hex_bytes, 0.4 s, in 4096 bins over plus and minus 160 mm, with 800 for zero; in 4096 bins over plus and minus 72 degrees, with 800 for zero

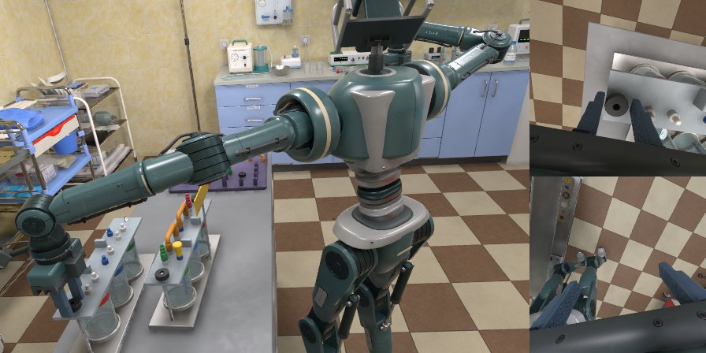R 452 392 1426, 0 100 0, 83 0 55, 110. L -418 564 579, -1 100 0, 5 0 100, 37. Base. Camera 731, -3 46 89, 100 5 0

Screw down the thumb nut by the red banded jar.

8008008008008008000008007FF8007FB802BD9CB7800800800
